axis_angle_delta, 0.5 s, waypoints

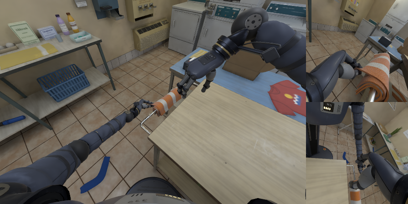R 430 -128 1148, 0 0 -100, -32 95 0, 67, tips 15 5 124, 23 88 125, 6 88 125, -10 40 66, -21 39 59. L 655 40 778, 29 -86 -43, -95 -32 0, 0, tips 15 -39 125, 24 -50 125, 6 -48 126, -10 -41 57, -21 -40 52. Base. Head 3 50. Camera 127 4 1441, 64 3 -77, 5 -100 0

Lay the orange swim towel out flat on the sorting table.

right position: 0.0 0.0 0.0; gripper: 6.7; thumb: 0.0 0.1 0.0; index: 0.0 0.0 0.0; ring: 0.0 0.0 0.0; little: 0.0 0.0 0.0
left position: 0.8 1.0 1.9; gripper: 0.1; thumb: 0.4 -3.3 -1.5; index: -0.5 1.5 -0.7; middle: -0.3 1.5 -1.0; ring: 0.0 -0.1 -0.1; little: 0.0 -0.1 -0.1
base: 0.0 0.0 0.0
